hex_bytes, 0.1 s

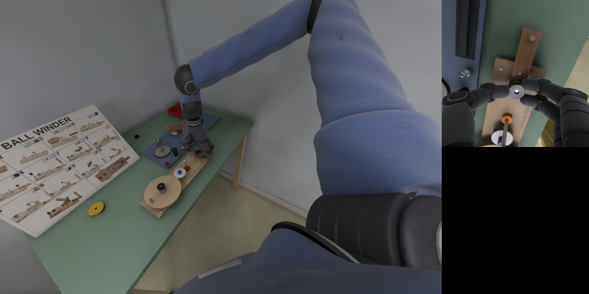R -113 536 497, -1 100 -1, 94 0 -34, 19, tips 0 -22 158, 15 20 160, -15 20 160. Base. Camera 577, 0 70 71, 100 0 0

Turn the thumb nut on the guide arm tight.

8008008007FD807A52F91800800800800800800800800800800800800
